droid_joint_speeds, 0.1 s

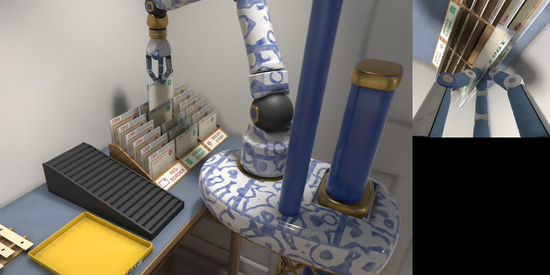R joints 40 25 34 90 -17 69 -3, 521 -135 299, 1 -4 -100, 100 0 1, 0, tips 0 -9 147, 6 5 147, -6 4 147. Torso joints 579. Base. Camera -192 815 704, 42 -77 -47, -87 -49 3

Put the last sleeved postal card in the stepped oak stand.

[0.02, 0.15, -0.13, 0.44, -0.12, -0.58, 0.05, 1.00, 0.000, 0.000, 0.000, 0.000, 0.000, 0.000, 0.000, 0.000, 0.000, 0.000, 0.000, 0.000, 0.00]
